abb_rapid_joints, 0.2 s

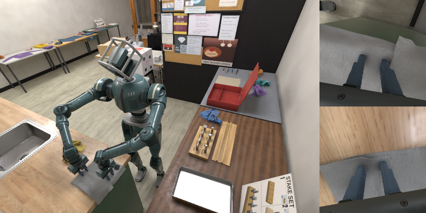R joints 85 30 -109 79 90 -68 -32, 520 -165 75, 0 0 -100, -99 14 0, 27. L joints 82 11 -106 75 87 -71 -33, 490 21 73, 0 -1 -100, 99 -15 0, 27. Torso joints 501. Base. Camera 844 551 1005, -74 -30 -61, -33 94 -7
T_ROB_R: MoveAbsJ [85.0,29.7,-109.3,79.1,89.8,-67.8,-31.5], vmax, fine, tool0;
T_ROB_R: g_MoveTo 27.0;
T_ROB_L: MoveAbsJ [82.1,11.4,-105.9,75.2,86.8,-70.9,-33.0], vmax, fine, tool0;
T_ROB_L: g_MoveTo 26.9;
Set_torso [501.4];
Set_base [0.0,0.0,0.0];

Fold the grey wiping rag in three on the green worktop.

T_ROB_R: MoveAbsJ [84.9,29.9,-109.3,79.0,89.8,-67.8,-31.8], vmax, fine, tool0;
T_ROB_L: MoveAbsJ [81.9,11.3,-106.0,75.0,86.8,-70.8,-33.1], vmax, fine, tool0;
